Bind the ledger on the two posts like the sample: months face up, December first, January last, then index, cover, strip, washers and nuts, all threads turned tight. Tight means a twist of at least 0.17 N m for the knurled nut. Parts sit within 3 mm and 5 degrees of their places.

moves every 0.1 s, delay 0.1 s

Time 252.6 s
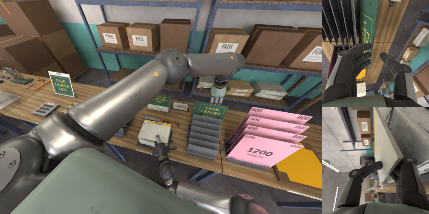C548 R494670336476515596512599488000t500508633i523525647m500526647r477526647e574631243 L585624373522596519517477596021t500520645i523482647m500482647r477482647e505539322

R499502500 L498519497
R499503499499500500500 L498521496
R499503499 L498518496
R499503499 L498513496
R498503499500500499500 L498506497
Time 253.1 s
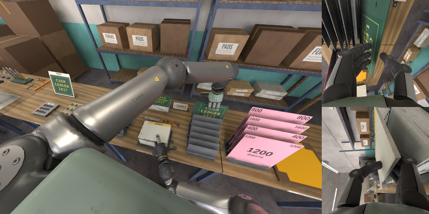C548 R494672337477516596513598487000t500508634i523525647m500526647r477526647e573631242 L585634372521596519517477596021t500520645i523482647m500482647r477482647e505545323

L498502498
hold
Rt500505495i500499500m500499500r500499499 L499500498
R500501499501500500500i500498499m500498499r500498498
Rt500506494i500497499m500496499r500497497
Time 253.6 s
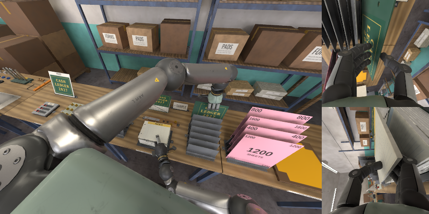C548 R493672337477516596513598486000t500508633i523526647m500526647r477526647e572631243 L585635372522596519517477596021t500520645i523482647m500482647r477482647e504546323

Rt500508493i500494499m500494499
Rt500509492i500492499m500492499r500495498
R499501499t500511491i500490497m500491498r500494498 L498499499
L497499500
hold
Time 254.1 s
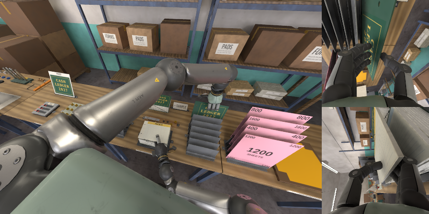C548 R493672337477516596513598487000t500508632i523526647m500526647r477525646e572631243 L585635372522596519517477596021t500520645i523482647m500482647r477482647e504546323

hold
Rt500506494i500497500m500498499r500498501
Rt500507494i500496500m500496499r500497501
Rt500507493i500494500m500495499r500496501 Lt500498500i500503500m500502500r500502500
R499501499500500499500t500509492i500492499m500493498r500494500 Lt500495500i500506500m500506500r500506500
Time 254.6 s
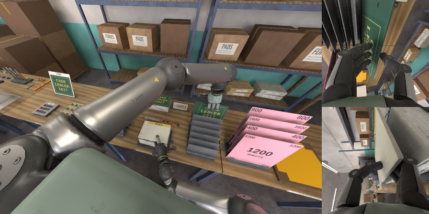C548 R493672337477516596513598487000t500508632i523527647m500526647r477526647e572631243 L584635372522596519517477596021t500520645i523482647m500482647r477482647e504546323

R499501499500500497500t500510492i500490498m500491498r500493499
R499501500499500496500t500511490i500489497m500490497r500491497 Lt500495500i500506500m500506500r500506500
R498501500499501495500 L498498498t500495500i500506500m500506500r500506500
R498501500499501495500t500506494i500498499m500498500r500499498 Lt500495500i500506500m500506500r500506500
R499501499499500495500t500507494i500497499m500497500r500500498 Lt500495500i500507499m500506499r500506499
